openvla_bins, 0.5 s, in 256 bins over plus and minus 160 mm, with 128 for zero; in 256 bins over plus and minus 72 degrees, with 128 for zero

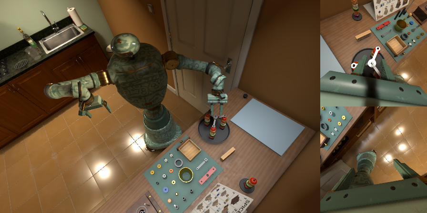R -346 39 928, 19 57 80, -97 24 5, 110. L 349 43 1004, 7 94 32, -97 -1 23, 39. Base. Camera 1980, -19 -57 -80

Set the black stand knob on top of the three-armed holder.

128 128 128 128 128 128 255 137 118 128 123 107 100 108 128 128 128
